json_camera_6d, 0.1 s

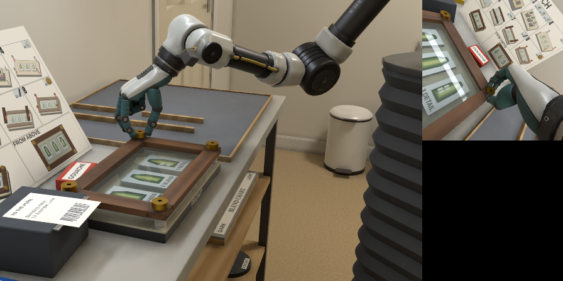R -148 -21 1076, -3 94 34, -97 5 -23, 17, tips 15 32 124, 24 63 125, 6 63 125, -9 40 58, -21 39 52. Base. Camera 434, 3 -94 -35
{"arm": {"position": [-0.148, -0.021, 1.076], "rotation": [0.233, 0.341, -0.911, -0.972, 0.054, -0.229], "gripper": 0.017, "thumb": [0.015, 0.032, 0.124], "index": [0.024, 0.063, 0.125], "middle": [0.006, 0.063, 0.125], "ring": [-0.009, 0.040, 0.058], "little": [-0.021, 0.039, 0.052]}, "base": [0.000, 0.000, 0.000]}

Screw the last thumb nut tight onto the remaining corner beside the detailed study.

{"arm": {"position": [-0.149, -0.021, 1.076], "rotation": [-0.284, 0.332, -0.899, -0.958, -0.124, 0.257], "gripper": 0.001, "thumb": [0.017, 0.047, 0.119], "index": [0.023, 0.055, 0.122], "middle": [0.006, 0.056, 0.122], "ring": [-0.010, 0.041, 0.056], "little": [-0.021, 0.040, 0.052]}, "base": [0.000, 0.000, 0.000]}
